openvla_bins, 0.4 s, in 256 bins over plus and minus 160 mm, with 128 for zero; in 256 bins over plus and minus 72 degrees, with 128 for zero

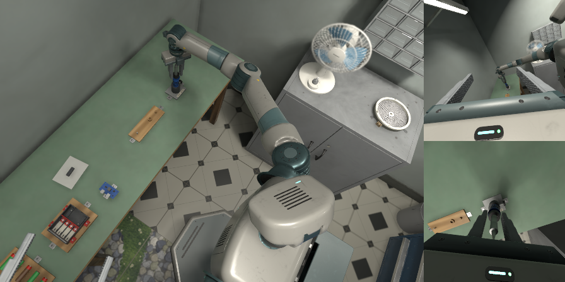R -180 -334 1384, -13 40 91, 88 -38 30, 41. L -255 200 496, 24 -84 48, 86 41 29, 128. Base. Camera 2094, 13 -40 -91

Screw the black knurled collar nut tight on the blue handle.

128 128 128 128 128 128 82 128 128 128 128 128 128 255 128 128 128
